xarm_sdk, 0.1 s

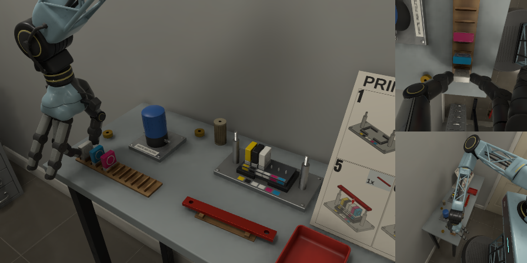R 440 -8 49, 5 -2 -100, -99 12 -5, 30, tips 0 -27 176, 30 120 161, 0 27 178, -30 124 157. Camera -22 -605 536, 71 42 -56, 47 -88 -6
arm.set_servo_cartesian([439.5, -7.7, 49.3, -176.9, -0.6, -96.7])
arm.set_gripper_position(170)
arm.move_thumb(0.0, -26.8, 175.8)
arm.move_index(30.3, 120.3, 160.9)
arm.move_middle(0.0, 26.9, 178.1)
arm.move_ring(-30.3, 124.2, 157.1)

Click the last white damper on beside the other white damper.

arm.set_servo_cartesian([439.6, -7.6, 49.1, -176.9, -0.6, -96.7])
arm.set_gripper_position(71)
arm.move_thumb(0.0, -5.2, 166.8)
arm.move_index(30.3, 115.7, 164.5)
arm.move_middle(0.0, -7.7, 162.5)
arm.move_ring(-30.3, 116.4, 163.3)
